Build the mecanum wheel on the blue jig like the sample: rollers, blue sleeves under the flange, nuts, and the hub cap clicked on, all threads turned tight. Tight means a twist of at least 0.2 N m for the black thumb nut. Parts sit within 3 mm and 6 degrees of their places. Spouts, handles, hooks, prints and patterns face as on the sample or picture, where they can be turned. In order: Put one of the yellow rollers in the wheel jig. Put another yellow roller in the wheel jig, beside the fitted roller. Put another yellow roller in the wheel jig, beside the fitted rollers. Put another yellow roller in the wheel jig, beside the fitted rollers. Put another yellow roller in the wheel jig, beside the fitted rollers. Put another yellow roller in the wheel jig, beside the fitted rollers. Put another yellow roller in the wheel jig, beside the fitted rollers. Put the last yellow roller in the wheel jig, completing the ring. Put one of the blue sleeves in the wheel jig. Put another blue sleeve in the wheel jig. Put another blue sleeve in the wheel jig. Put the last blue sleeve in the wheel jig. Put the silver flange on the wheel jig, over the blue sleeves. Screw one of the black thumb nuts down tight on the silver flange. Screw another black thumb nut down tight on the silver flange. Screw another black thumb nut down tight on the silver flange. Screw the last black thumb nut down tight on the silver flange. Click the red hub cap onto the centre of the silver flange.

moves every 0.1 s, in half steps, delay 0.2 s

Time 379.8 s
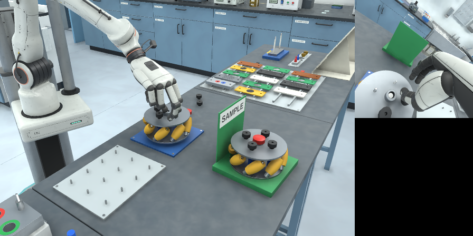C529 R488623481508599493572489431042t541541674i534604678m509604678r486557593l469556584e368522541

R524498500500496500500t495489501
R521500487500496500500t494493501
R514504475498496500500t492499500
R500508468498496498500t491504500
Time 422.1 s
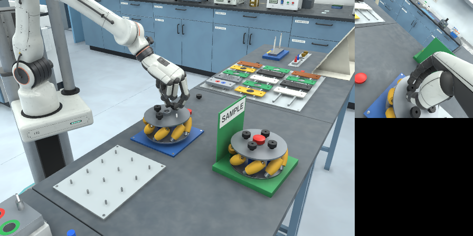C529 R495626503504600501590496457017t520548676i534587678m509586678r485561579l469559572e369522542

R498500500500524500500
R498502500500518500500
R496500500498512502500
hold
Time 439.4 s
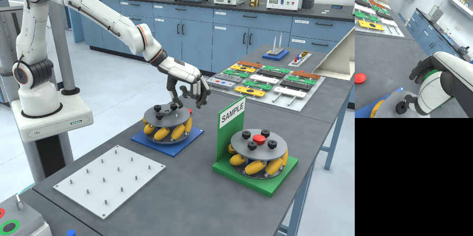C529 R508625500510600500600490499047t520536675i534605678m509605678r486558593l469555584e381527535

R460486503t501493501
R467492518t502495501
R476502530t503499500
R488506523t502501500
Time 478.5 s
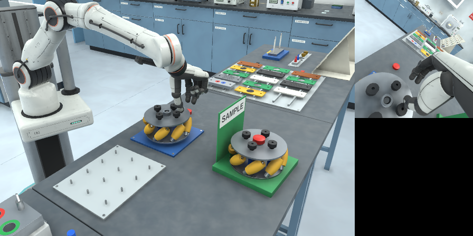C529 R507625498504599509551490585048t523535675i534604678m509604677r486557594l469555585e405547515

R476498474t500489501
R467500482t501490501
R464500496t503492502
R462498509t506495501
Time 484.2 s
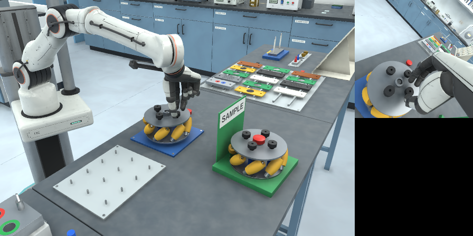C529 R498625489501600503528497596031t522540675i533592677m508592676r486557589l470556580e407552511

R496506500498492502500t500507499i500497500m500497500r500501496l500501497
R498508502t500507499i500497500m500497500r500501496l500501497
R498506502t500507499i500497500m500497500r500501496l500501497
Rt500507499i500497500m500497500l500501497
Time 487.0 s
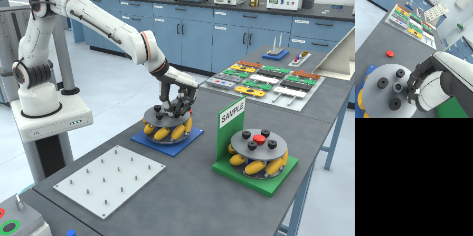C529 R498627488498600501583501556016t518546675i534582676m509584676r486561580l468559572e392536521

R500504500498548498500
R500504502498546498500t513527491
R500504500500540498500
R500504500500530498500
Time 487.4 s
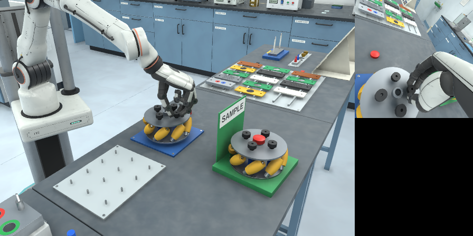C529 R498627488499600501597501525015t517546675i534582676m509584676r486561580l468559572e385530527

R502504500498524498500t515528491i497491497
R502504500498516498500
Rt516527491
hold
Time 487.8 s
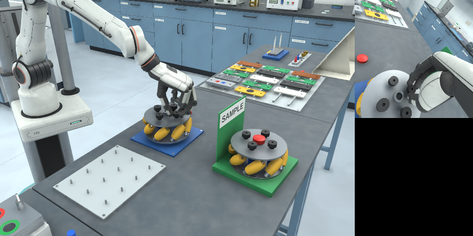C529 R498627488499600501600501503015t517546675i534582676m509584676r486561580l468559572e381528531

Rt517528491
hold
R500504500500504500500t509514496i498495498m499494497
Rt499500500i500499500m500499500
Rt500499500i500501500m500501500
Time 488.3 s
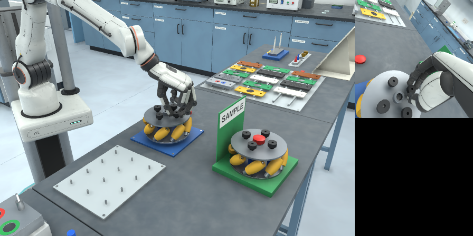C529 R498627488500600500600500501016t517546675i534582677m509584676r486561580l468559572e381527531

Rt501499500i500502500m500502500
Rt502499500i500503500m500502500
R498500500t501498500i500503500m500503500
Rt501498500i500503500
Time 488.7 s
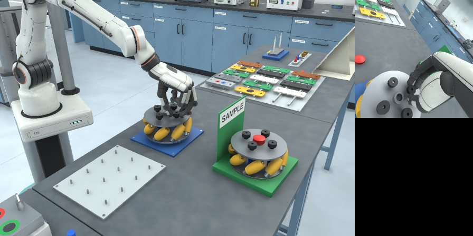C529 R498627488499600500600501500020t515543675i534584677m508585676r486561580l468559572e381527531

hold
hold
R496498500500476500500m500501500r500500501l500500501
R498498502500450500500t502500501i500503501m500503501r500500504l500499502
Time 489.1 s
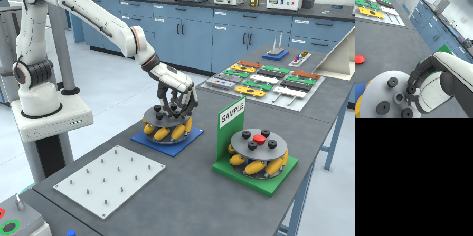C529 R499627488500600500600500499025t516541675i534587677m509588676r486561580l468559572e381527531

R498498500500440500500t503500501i500504501m500504501r500499506l501497507
R498498500502430500500t503500501r500498505l501498504
R498498500502422500500t503500501i500502501r500495506l501498507
R498500500502416500500r500497506l501499506
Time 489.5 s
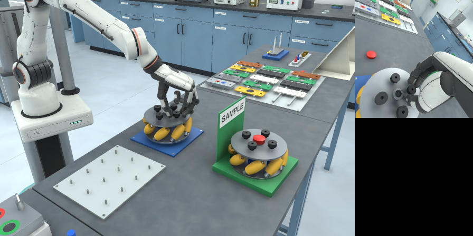C529 R498627488499600499596501528028t518541676i534590677m509591677r486561584l469558575e385530527

R496498500502412502500t501500500r500498504
R496498500502416502500r500500502
R496500500504420502500r500501502
R496500502502432504500
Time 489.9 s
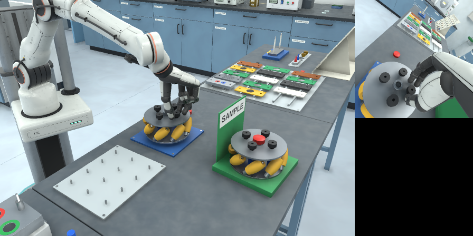C529 R498627488500600499561501579031t521540677i534592678m509592677r486556591l469556583e398541517

R498500502502462504500
Rl500500501
hold
hold
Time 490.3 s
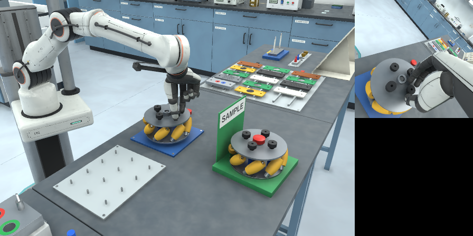C529 R498627489501600500519500598031t521540677i534592678m509592677r486557593l470556584e410555511

R498498500500500500500t500504500i499495500m500497501r500500501
R498498500t500505500i499494500m500496501l501500500
R498500500t500501500i500493500m500495500
Rt500499500i500493500m500494500
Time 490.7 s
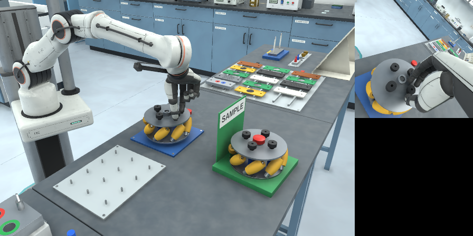C529 R498627488500600500518500598029t521541677i534591679m509592678r486557593l469556584e410557510

Ri500493500m500494500
Ri500498500m500495500
Ri500499499m500494500
R496500500500502500500m500494500
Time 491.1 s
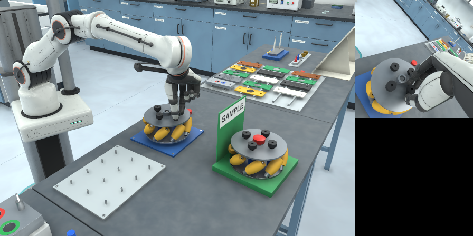C529 R498627488500600500518500598022t521540677i534583679m508584678r486557594l470556584e411557510

R498498500500520500500t500504499i500497499m500499499
R498498498500538500500t501515497i499492498m500496497r500500498l500500498
R496498498500546498500t502526493i497487496m500490495r500500496l500500496
R496498500500546498500t504533489i496483494m499485493r500500496l501500496
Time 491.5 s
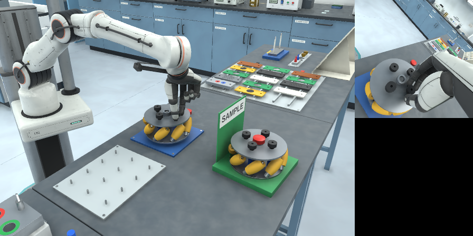C529 R499628489499600500524500597019t521540677i534582678m509580679r486557594l470556584e409555511

R498498500500546498500t506531489m499485492r500500496l501501496
R498496500498546498500t509531490r500500496l501501496
R498496498498548498500t512530490r500500496
R498496498498546498500m499484492r500501496l500501497
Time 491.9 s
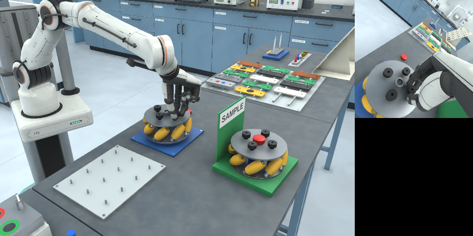C529 R498628488499600501555500583015t515544676i534580678m509580678r486557589l470556580e401545514

R498496498498546498500t515531490r499501496l500501497
R498496498498546498500
R498496498498548498500t518531489r499501497l500501497
R498498498498548498500
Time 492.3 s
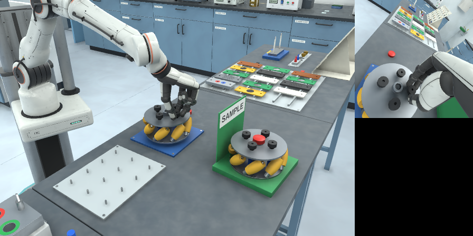C529 R499628488499600501580501560014t513544676i534579678m510581678r486558584l470558575e393537520

R498496498498548498500t520530490m498483491r500502498l500501498
R498496498498546498500
R496496502498542500500t522529490i495483493r500502499
R494496504498534500500t522530490i495483493m498487494
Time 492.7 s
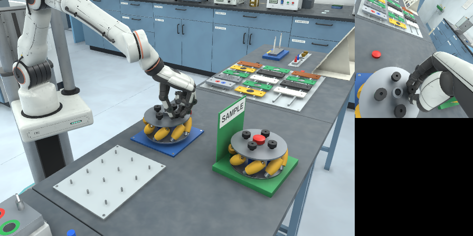C529 R499628488499600501596500529013t512546675i535580678m510580678r486559581l469559573e386531526

R494496504498526500500
R494496504498518500500t525529489
R495498508498510500500t525528490i496479492m500491496
Rt523528490m500497499
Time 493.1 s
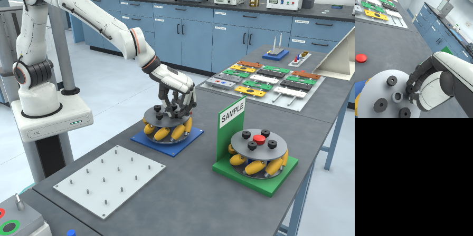C529 R499628487500600501600500503010t512547675i534581679m508575676r486560580l469559572e382528530

Ri495480492m500499499
Ri494478491
R497498512t514521493i495482493m500499499
Rt506507499i499494498m500499500
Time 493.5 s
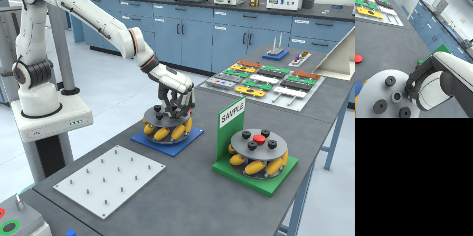C529 R499628486501600500600499499007t514548675i535583679m508571674r486560580l469559572e381527531

R497496512t501500500i501500500m500500501
Rt502499500i501501500m500501500
Rt502498500i500502500m500502500
Rt502498500i500502500m500503500
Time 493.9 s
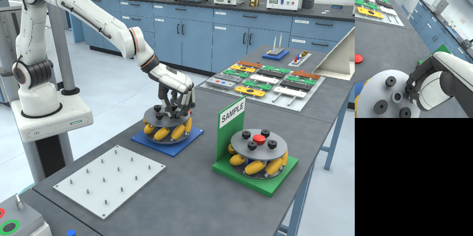C529 R499627486501600500600499499009t512547675i535584679m508572674r486560580l469559572e381527531

Rt504495500i500506499m500509500r500499502l500499502
Rt507490501i499509499m501516502r500498506
Rt506492501i499507499m501521503r500499505l501497507
R498498506500498502500t504498501i499503500m501516503r500498509l501498505
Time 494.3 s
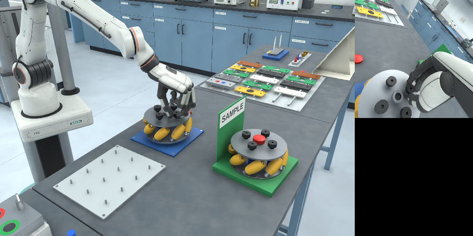C529 R498627487500600500600500498019t515542675i535589679m508577674r486560581l469558573e381527531

R498498500500494502500t502503501i499500500m500505502l502497505
R496498500500474500500i499499500m500498501r500499506l501498504
R496498500500452500500
R498498500500442500500r500500502l500500502
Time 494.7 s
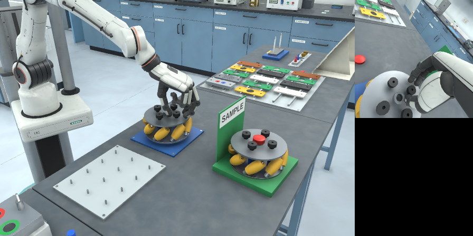C529 R499627488499600500600501503034t521539677i534593678m509595678r486557591l470555580e381528531

R498500502502430500500l500501502
R498498502502418500500
R498498500502412500500l500501502
R498498502504412502500
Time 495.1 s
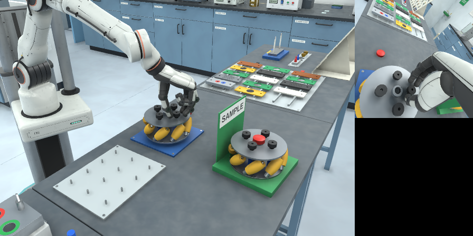C529 R499627488500600499587501549032t521540677i533593678m509593678r486557594l470555583e388532524

R496500500504416502500
R496500500502420502500
R496500502502434502500
R498500504502464504500
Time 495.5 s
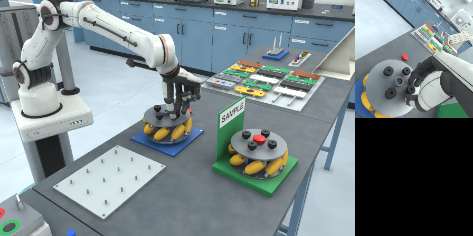C529 R499627488501600500540500592032t521540677i533593678m509593678r486557594l469555585e402546514

hold
hold
R496498500
hold
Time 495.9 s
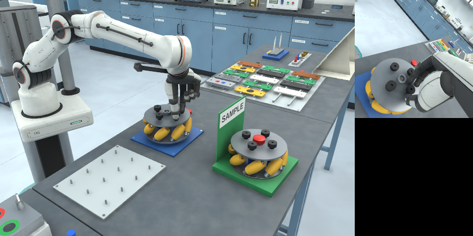C529 R499627488500600500518500598032t521540677i533593678m509593678r486557594l469555585e410557510

Rt500503500i500498500m500499500
R494496502t500506500i500495500m500495500
R492496507t500506500i500495500
Rt500501499i500495500m500495500
R496498506i500495500m500495500
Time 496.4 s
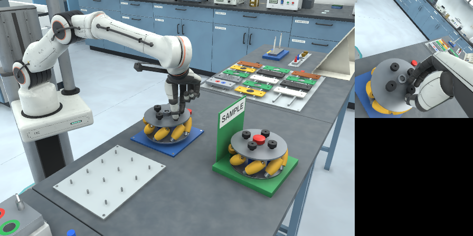C529 R498627488499600500518500598028t521541677i533590678m509591678r486557594l469555585e411557510

R496500504i500494500m500495500
Ri500494500m500495500
Rt502503500i500494500m500495500
Ri500494500m500495500
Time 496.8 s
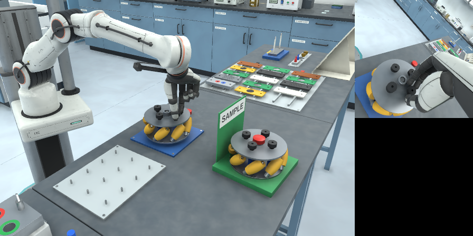C529 R498627489499600500518500598023t519539677i534583678m509584678r486557594l469555585e410556511

R498498502500516500500i500494500m500500499
R498498500500534500500t503513497i499495498m500496498r500500499l501500499
R496498500500544498500t504525493i498492496m499491496r500500496l501501496
R496498502500548498500t506535488i497487493m499486493
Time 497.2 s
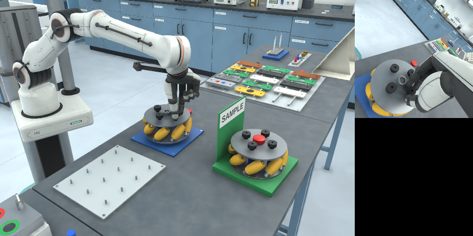C529 R498627489499600500523500597019t519538677i534577679m509580678r486557594l469555585e409554511

R498496502500546498500m499485493r500500496l501501496
R498496502500546498500t510533490r500500496l501501497
R498496504498548498500t512532490m499484492r500500496l501501497
R498496504498548498500t514532490r500501496l500501497
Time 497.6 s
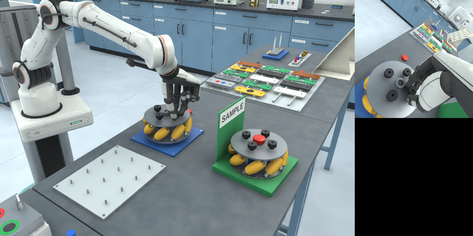C529 R498628489499600501553500585015t514542676i534575677m509581678r486557589l470556581e401545515

R500496502500548498500i496489496m499483492r500501496l500500497
R500496502500548498500t516532489i496490496r499501496l500501497
R500496500498548498500
R500496500498548498500t518533490m498481491r499501497l500501497
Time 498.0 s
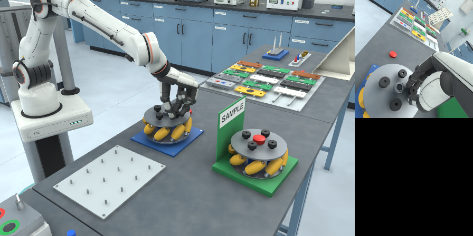C529 R498628489499600501579500561014t513542676i534573676m509582678r486558584l470558576e393537520

R500496498498548498500
R500496498498550500500t522533489m498480490r500502498l500501498
R498496500498544500500
R500496498498538498500
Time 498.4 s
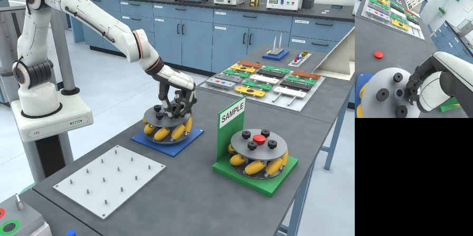C529 R498628489500600501595500531013t510543675i533573676m508582678r486558580l469559573e386531526

R500496496498530500500t510530490i498493498m499479490r499502499
R500496496498520500500
R500496496498512500500
hold
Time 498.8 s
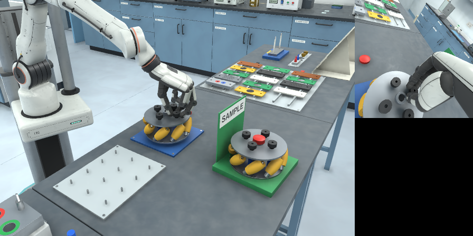C529 R499628490500600501600500505012t518544676i532571676m508584679r486560579l469560572e382528531

Ri499495497m501478489
hold
R498496496t512526492i499496498m500480491
Rt504511498i499498500m498491497
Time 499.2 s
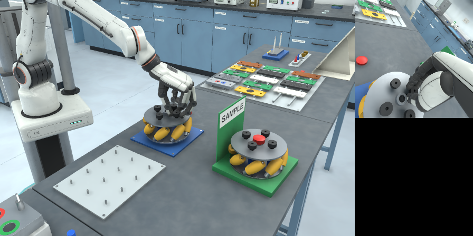C529 R499628490499600501600501501012t518544676i532570676m508584679r485561579l469560572e381527531

Rt499500500i499500500m498500500
R498496496t500499500i499501500m498501500
Rt501498500i500502500m499501500
Rt501497500i500503500m499502500
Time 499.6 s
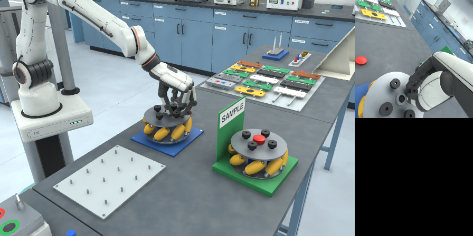C529 R499627490500600501600500500013t517543676i533571676m509585679r485561579l469560572e381527532

Rt502495500i500506501m500504500r500500501l500500501
Rt504490500i502519501m500509499r500499502l500499502
Rt505490501i501520501m501507499r500497509l501497507
Rt505492501i500516501m501503499r500498506l502495507
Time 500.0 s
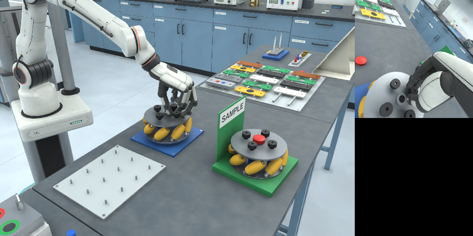C529 R499627490499600501600501499017t516542676i533574676m507588679r485561579l469560572e381527532

R496498502500498500500t505496501i500505501m501499500r501496506l501498507
R496500504500480500500t505497501i500499501r501498505l500501504
R494500504500456500500t505498501l500501504
R494500502500444500500r500500503
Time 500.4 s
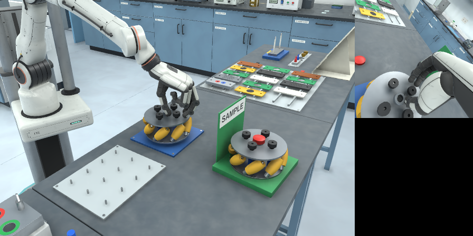C529 R499627489500600500600500500038t520535676i533595678m509594678r486557587l469555580e381527531

R496498500502434500500t503499501r499501502
R498498502502424500500t500502500r499501502l501499501
R496498500502416500500t497505500
R496498500502414502500t497506500
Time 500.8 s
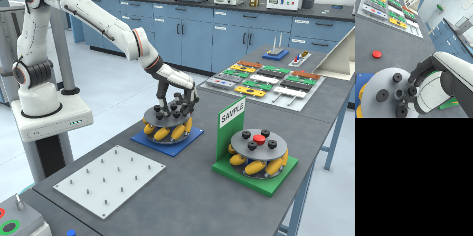C529 R498627489500600499592501539038t524533677i534593678m509593678r486556592l469556584e387532525

R496498498502414502500t498505500
R496500500502420502500
R496500500502428502500t499502499
R498500502502456504500t499502499
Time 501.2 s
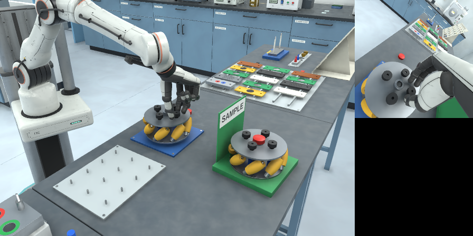C529 R498627489501600499550501586033t522538677i534593678m509593678r486557593l470555585e401544515

R498500502502484504500
Ri500501500
Rt499503500
Rt499501500i500497500m500497500
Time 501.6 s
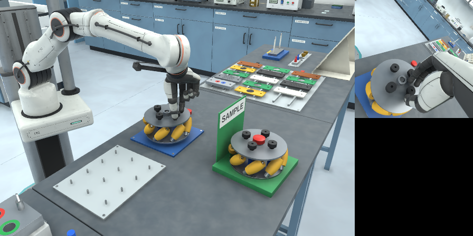C529 R498627489501600500518500598032t522539677i533592678m509593678r486557593l470555585e410555511

R498498498i500495500m500494500
R500498494i500494500
R500500494i500494500m500494500
Ri500494500m500494500
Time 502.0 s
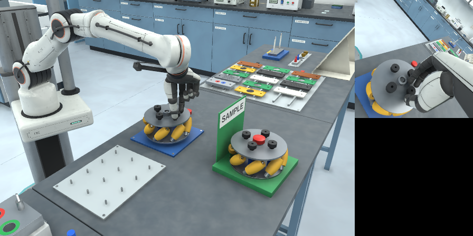C529 R498627489500600500518500598029t521539677i533589678m509590678r486557593l470555585e410556511

Ri500494500m500494500
Ri500499500m500494500
Rt500503500i500497499m500499499
R496500498500504500500t501511498i499494498m500496497r500500499l500500498
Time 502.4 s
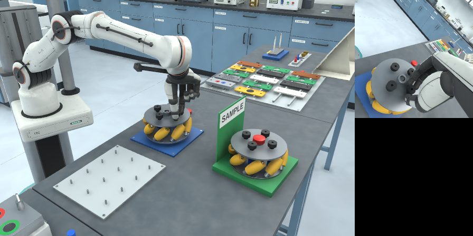C529 R498627488500600501518499598021t521540677i534583679m509582679r486557593l470555585e411557510

R498500498500520500500t502522494i498488496m499491495r500500496l501500496
R498498498498538500500t503531490i497483494m499485493r500500496
R498496498498546500500r500500496l501501496
R498496500500546498500t506530490i496483494m499484493r500500496l501501496
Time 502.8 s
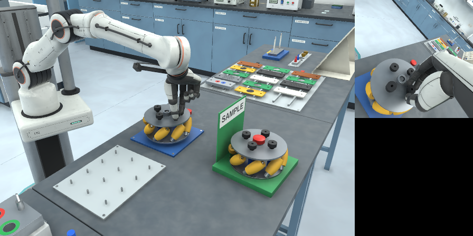C529 R498628488499600501524499597017t521543676i534582678m509581678r486557592l470556583e409555511

R498496498500546498500r500501496
R498496498498546498500t510530490r500501496l500501497
R498496498498548498500r500501496l500501497
R500496496498548496500t514530490m500483492r500501496l500501497
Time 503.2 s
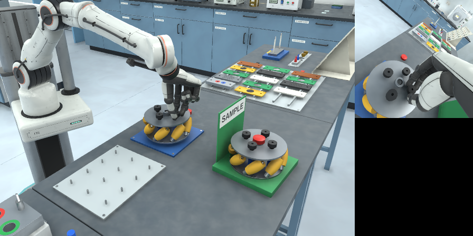C529 R498628488498600501555500583014t515545676i534580678m508581678r486557586l470557578e401545514

R500496496498548496500t517530490i496485494l500501497
R498496496498548498500t518530490r499502498
R496496498496548500500
R496496498496548498500t520530490m497482491r499502499l500501499
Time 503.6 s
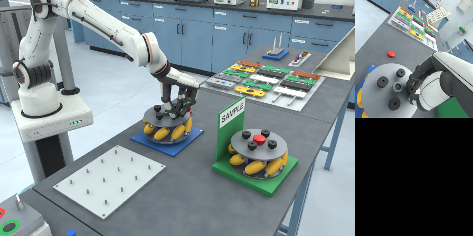C529 R499628488499600502580500560014t512545675i534579678m510581678r486558582l469558574e393537520

R496496498498548498500
R496496496498546498500t521529490i495484493r500502499
R498496498496542500500
R498496498496536500500t523529490i495483493
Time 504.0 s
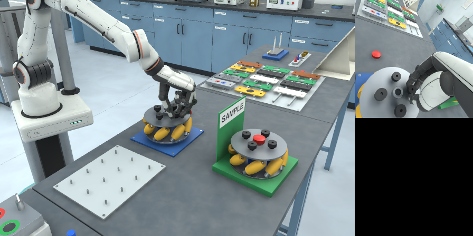C529 R498628488499600502596500528013t512546675i535579678m508581678r485560580l469559572e386531526

R496496500498526500500
R494496504498518500500t521529490i495479492m500491496
R494496504498510500500
Rt523529489i495479491
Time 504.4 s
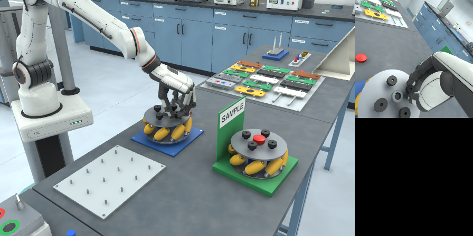C529 R499627487500600501600500503011t514546675i534582679m508576676r486561580l469559572e382528530

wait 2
Rt512515496i498489496m500495497
Rt500499500i500499500m500499500
Ri500501500m500501500
Rt501498500i499502500m500501500
